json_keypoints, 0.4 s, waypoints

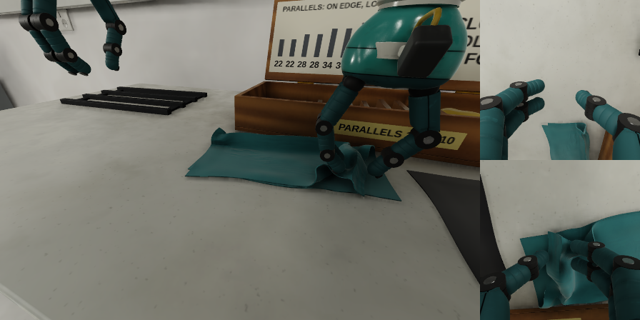R 433 -20 34, 0 3 -100, 0 100 3, 24, tips 0 -22 145, 12 20 146, -12 20 146. L 407 349 135, 1 0 -100, 100 0 1, 35, tips 0 27 146, 12 -26 147, -12 -26 146. Base. Head 22 30. Camera 188 34 154, 80 32 -50, 37 -93 0
{"right": {"points": [433.5, -23.3, 154.0, 433.0, -42.0, 33.4, 433.2, 2.4, 34.7], "thumb": [0.0, -21.6, 145.2], "index": [11.5, 19.9, 146.3], "middle": [-11.5, 20.0, 146.2]}, "left": {"points": [405.4, 348.9, 255.5, 434.3, 349.4, 135.7, 378.8, 349.3, 135.2], "thumb": [0.0, 27.0, 145.9], "index": [11.5, -25.6, 147.0], "middle": [-11.5, -25.6, 146.5]}, "base": [0.0, 0.0, 0.000], "head": [0.384, 0.522]}

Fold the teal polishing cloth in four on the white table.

{"right": {"points": [440.3, -25.3, 187.8, 439.8, -50.3, 67.0, 440.1, 6.6, 68.6], "thumb": [0.0, -28.2, 145.2], "index": [11.5, 27.2, 146.4], "middle": [-11.5, 27.3, 146.2]}, "left": {"points": [405.4, 348.9, 255.5, 434.4, 349.4, 135.8, 378.7, 349.3, 135.2], "thumb": [0.0, 27.1, 145.8], "index": [11.5, -25.7, 146.9], "middle": [-11.5, -25.8, 146.4]}, "base": [0.2, 0.0, 0.000]}
